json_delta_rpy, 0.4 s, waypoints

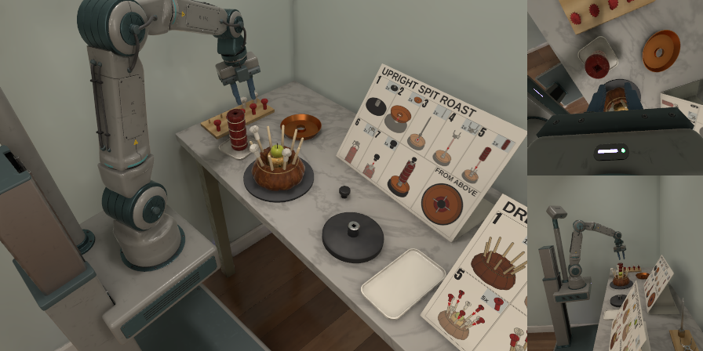R 497 99 196, 12 -4 -99, 92 -38 13, 34. Base. Camera -141 -687 786, 49 56 -67, 71 -70 -7

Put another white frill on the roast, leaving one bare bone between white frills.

{"arm": {"position": {"x": 86.6, "y": 115.0, "z": -30.1}, "rotation": {"roll": 7.8, "pitch": 1.7, "yaw": 5.3}, "grip": 0.34}}
